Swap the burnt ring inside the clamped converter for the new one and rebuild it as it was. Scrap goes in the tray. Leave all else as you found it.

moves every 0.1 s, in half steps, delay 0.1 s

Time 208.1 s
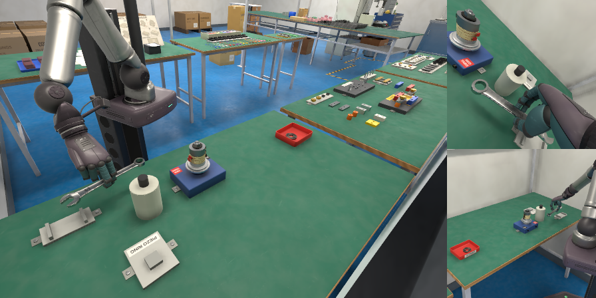C535 R426611368500600499579500438015t515531624i524561626m506561626r490542557l478541551e393503448

R592462596502478500500r500501499l500501500
R592464596500480500500
R592464596500480500500
R590462595500480500500
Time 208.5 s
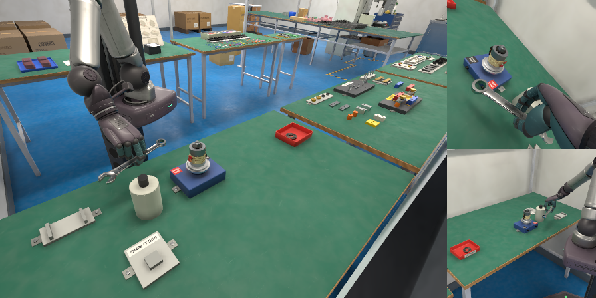C535 R442605384499600500586501448015t515531624i524561626m506561626r490543556l478542551e400497459

R590462595500478498500
R590462595500478498500
R590464595502478498500
R590464593502480500500
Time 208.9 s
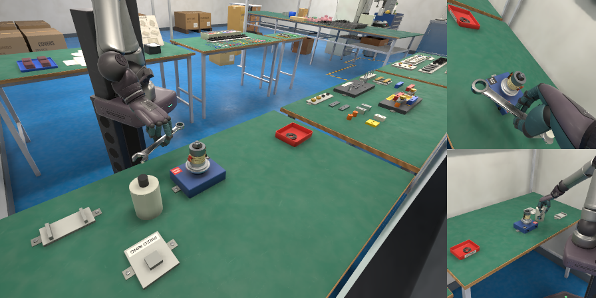C535 R457598400500600499592500460015t515531624i524561626m506561626r490543556l478542551e406493472

R592462594502480500500
R590462593500480500500
R588464593500478500500
R581474586500480498500
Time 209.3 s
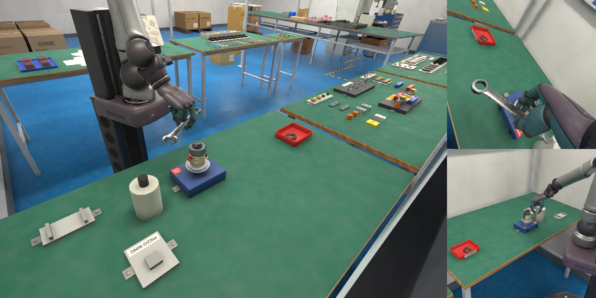C535 R473592416499600500596501471015t515531624i524561626m506561626r490543556l478542551e411492484

R569488572500482498500
R551510554500484498500
R533530535500488500500
R518538519500492500500
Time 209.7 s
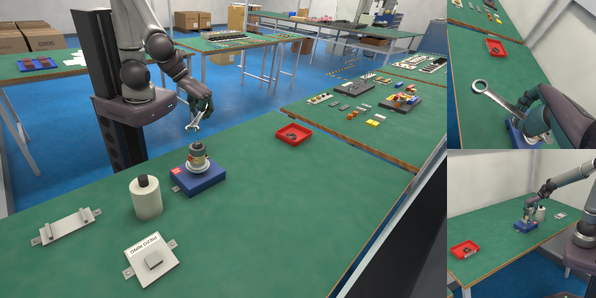C535 R485591428500600499598500481015t515531624i524561626m506561626r490543556l478542551e412491489

R509534509
R502522502
hold
R498502500
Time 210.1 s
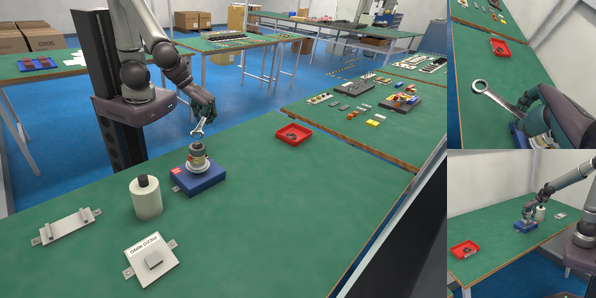C535 R487597430499600500599501484015t515531624i524561626m506561626r490543556l478542551e412492483

hold
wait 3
R496498497
hold
hold
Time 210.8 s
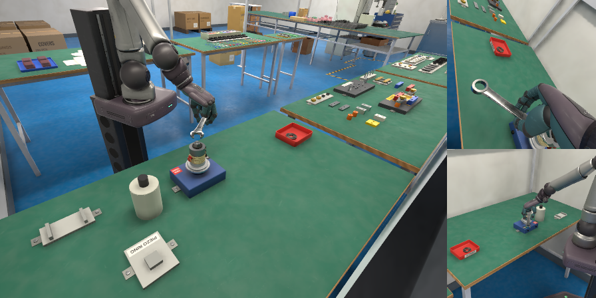C535 R486597429499600500599500484015t515531624i524561626m506561626r490543556l478542551e412492482

hold
hold
R499502490497500494500
R501504480495500489500
R499504476495500491500
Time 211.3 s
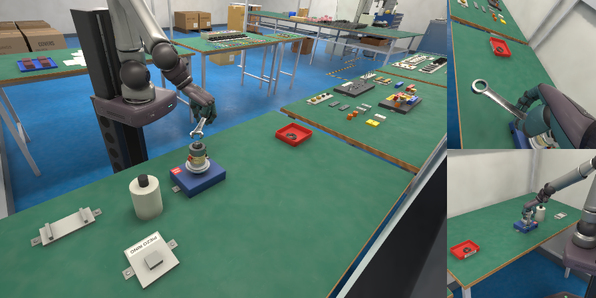C535 R486597429500600499599500484015t515531624i524561626m506561626r490543556l478542551e411492482

R499502478e491502475
R498500484498500498500
R500498488
R499498492
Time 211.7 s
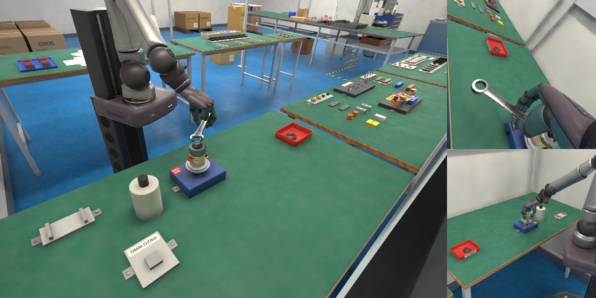C535 R487598425504600497599496484015t515531624i524561626m506561626r490543556l478542551e410492478

R501498492
R499498492
R499498492
R499498494t502512497
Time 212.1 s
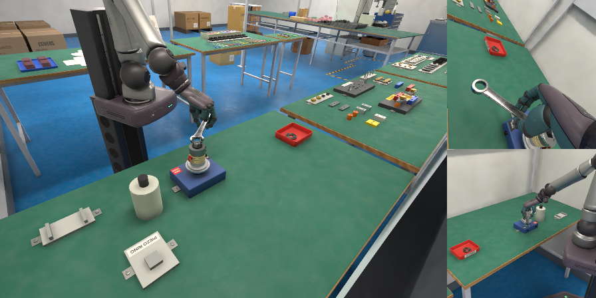C535 R487598423505600497599495484015t515531624i524561626m506561626r490543556l478542551e410492476

R499498494
hold
hold
hold
